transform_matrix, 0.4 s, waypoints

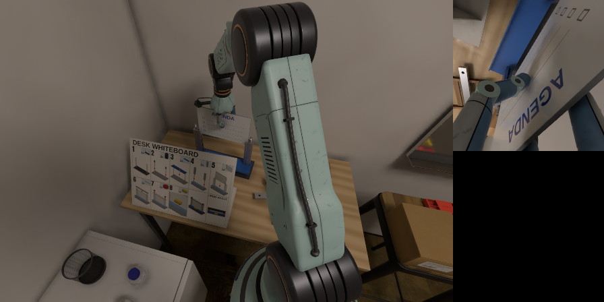R 505 -242 266, 5 -4 -100, 49 -87 5, 8, tips 0 -5 147, 12 9 149, -12 9 149. Base. Camera 27 158 805, 50 -44 -75, -66 -75 0
matrix: 0.868 0.494 0.046 0.505 0.495 -0.868 -0.037 -0.242 0.021 0.055 -0.998 0.266; gripper: 0.008; thumb: 0.000 -0.005 0.147; index: 0.012 0.009 0.149; middle: -0.012 0.009 0.149
base: 0.000 0.000 0.000

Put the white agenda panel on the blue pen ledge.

matrix: 0.865 0.497 0.065 0.508 0.500 -0.866 -0.030 -0.241 0.042 0.058 -0.997 0.201; gripper: 0.006; thumb: 0.000 0.013 0.135; index: 0.002 -0.010 0.139; middle: -0.002 -0.010 0.139
